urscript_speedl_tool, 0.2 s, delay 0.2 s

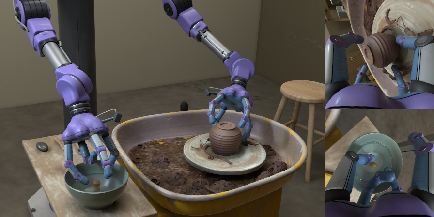R -174 752 1268, 27 83 -49, -87 -1 -49, 45, tips 0 -32 178, 109 0 179, 0 32 179, 26 0 113. L 256 793 1688, -25 59 -77, -54 57 62, 125, tips 0 73 179, 72 0 179, 0 -72 178, -72 0 178. Camera 838, 1 39 92, 100 -2 0

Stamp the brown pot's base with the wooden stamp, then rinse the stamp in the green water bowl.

speedl(in_tool([0.017, 0.000, -0.182, 0.00, 0.00, 0.00]), a=5) # right
rq_move(197) # right
set_thumb([0.000, 0.000, 0.000]) # right
set_index([0.000, 0.000, 0.000]) # right
set_middle([0.000, 0.000, 0.000]) # right
set_ring([0.000, 0.000, 0.000]) # right
speedl(in_tool([0.023, -0.019, -0.164, 0.00, 0.00, 0.00]), a=5) # left
rq_move(92) # left
set_thumb([0.000, 0.000, 0.000]) # left
set_index([0.000, 0.000, 0.000]) # left
set_middle([0.000, 0.000, 0.000]) # left
set_ring([0.000, 0.000, 0.000]) # left
